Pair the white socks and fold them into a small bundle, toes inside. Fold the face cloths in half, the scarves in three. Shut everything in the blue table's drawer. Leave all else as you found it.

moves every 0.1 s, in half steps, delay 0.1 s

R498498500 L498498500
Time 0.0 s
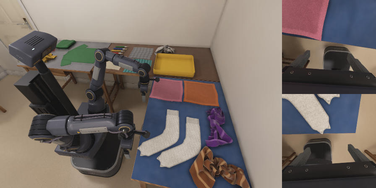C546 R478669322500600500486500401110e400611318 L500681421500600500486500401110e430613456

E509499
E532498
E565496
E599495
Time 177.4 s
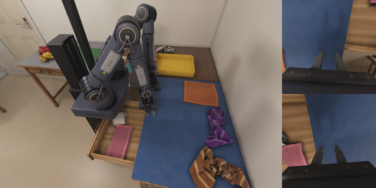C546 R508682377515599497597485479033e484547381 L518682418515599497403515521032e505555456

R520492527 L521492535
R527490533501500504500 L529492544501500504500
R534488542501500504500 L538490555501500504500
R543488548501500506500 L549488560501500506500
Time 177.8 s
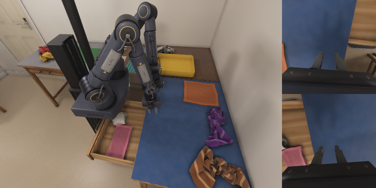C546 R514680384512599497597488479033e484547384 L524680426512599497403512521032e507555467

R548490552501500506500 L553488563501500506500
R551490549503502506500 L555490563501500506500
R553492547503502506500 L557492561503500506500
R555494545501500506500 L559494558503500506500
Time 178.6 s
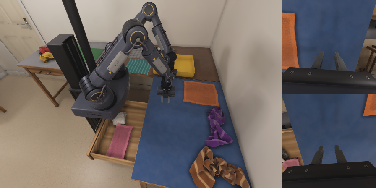C546 R538678404503600499598497478033e492556390 L549678451503600499402503522032e512563493

R564498539501500504500 L569498547503500504500
R566500539503500504500 L571500546503500504500
R570502537e533550522 L571502543
R571504532 L572504538
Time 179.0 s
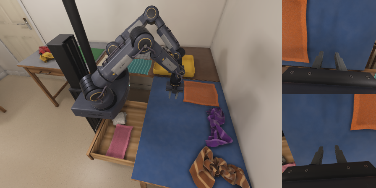C546 R552678412500600500598500478033e499565394 L565678461500600500402500522032e515570498

R573506530 L575506534500500500500
R570510526 L573510530
R564512521 L566510523
R555510516 L555508518
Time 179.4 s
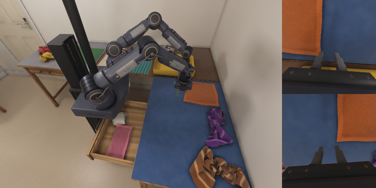C546 R567680418500600500598500478033e505578398 L580680468500600500402500522032e521580498

R540506512 L540506512
R527504508 L527504508
R514500502
R504498499 L502498500
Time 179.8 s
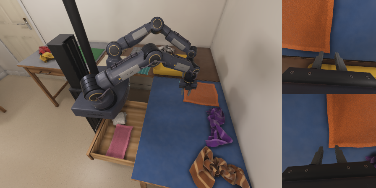C546 R574682420500600500598500478033e508585399 L587682470500600500402500522032e523585496

hold
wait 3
L499498496
R495498497
hold
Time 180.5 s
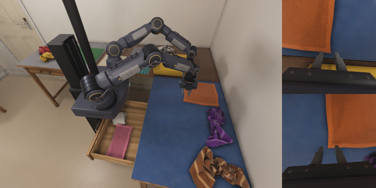C546 R574681420500600500598500478033e508585399 L587682470500600500402500522032e523585496

hold
hold
R503506495 L501504496
R511514494 L505514495
R515528492 L509526495
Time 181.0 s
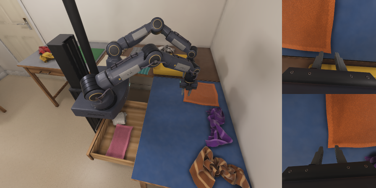C546 R575682419500600500598500478033e509587398 L588682469500600500402500522032e524586496

R515536492 L509536495
R507538495 L505536495
R502532498 L501532496
R498522498 L498522498
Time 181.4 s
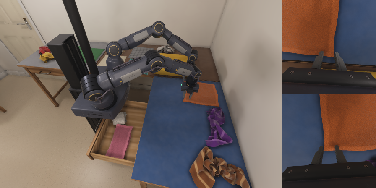C546 R578690419500600500598500478033e511594398 L590690468500600500402500522032e526592494

R498518498 L498516498
R498508498 L498508498
hold
hold
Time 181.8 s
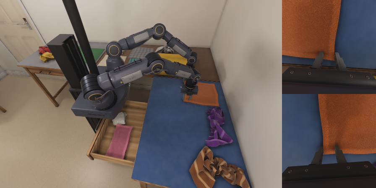C546 R578693418500600500598500478033e512596398 L590693468500600500402500522032e527594493

hold
R498500498 L498500500
R498506498 L498504500
R498508498 L498508498
R498508498 L498508498
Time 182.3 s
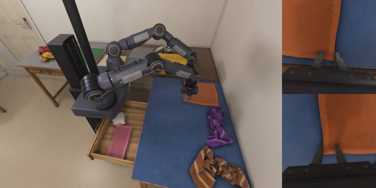C546 R578694418500600500598500478033e512597398 L590694469500600500402500522032e527595493

R496506499 L498506498
R498506498 L498506498
hold
hold
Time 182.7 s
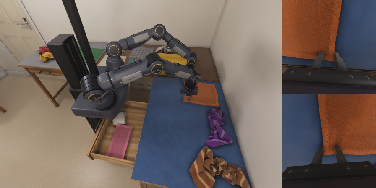C546 R578694418500600500598500478033e512597398 L590694469500600500402500522032e527595493

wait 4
R496506499500500500495 L496506499500500500496
hold
L498504498
R496504499
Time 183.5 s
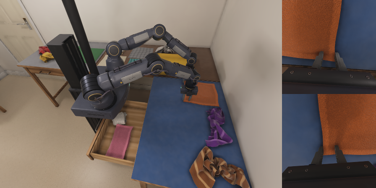C546 R578694418501600500598499478029e512597398 L590694469501600500402501522029e527595493

R496504499500500502494 L496504499500500502494
hold
L494506499
hold
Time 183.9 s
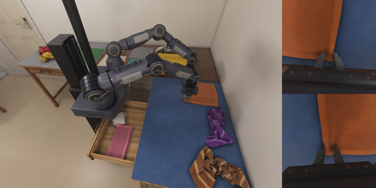C546 R578694418500600500598500478024e512598398 L590694469500600500402500522024e527595493

R496506499500500500493 L494506499500500500493
hold
hold
L496504499
R494504499500502502493 L496506499500500502493
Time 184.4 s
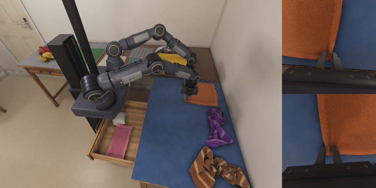C546 R578694418501600500598499478018e512597398 L590694468501600500402501522018e527595493

hold
R496506499
hold
R496506499500500500496 L494504501500502500495
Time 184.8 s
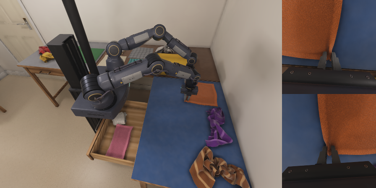C546 R578694419500600500597500478012e512598398 L590694468500600500402500521013e527595493

hold
L496506501
hold
hold
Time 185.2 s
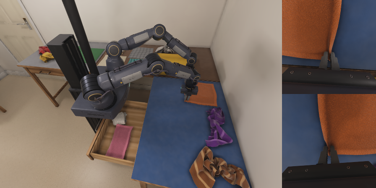C546 R578694419500600500598500478008e512598398 L590694468501600500403501522007e527595493

hold
R496504499
hold
R496506499
hold
hold
hold
hold
hold
hold
hold
hold
hold
hold
hold
R495504497
L496504501
R496506499
L496506501
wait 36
R494498499 L494502501
R490492499 L490494501
R486484500 L486484502
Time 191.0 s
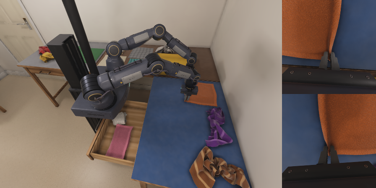C546 R578694419500600500598500478007e512596399 L590694468501600500403501522007e526594494

R482474501500500500495 L482476503500500500495
R476466501 L474468504
R468466504 L468466504
R458464506 L458464506
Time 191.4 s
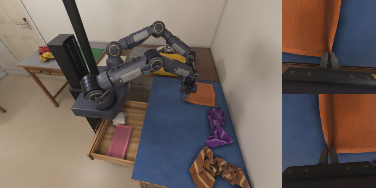C546 R574689419500600500597500478007e509587399 L586689469501600500403501522004e524587497

R450466507 L450466507
R445468508 L445466510
R443472508 L443472510
R441474508 L441474508
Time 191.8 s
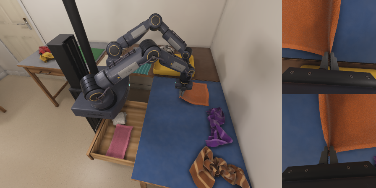C546 R564682421500600500598500478004e503575400 L576682471501600500403501522004e518576501

R441478508 L441478508
R439478511 L441478510
R439480511 L441480510
R439482509 L439482509
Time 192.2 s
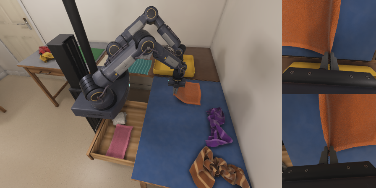C546 R551678424500600500597500478004e497565401 L563678473501600500403501522004e511567504

R441484508 L439484509
R441484508 L441484508
R439484509e465470513 L439484511
R439486509 L439484511
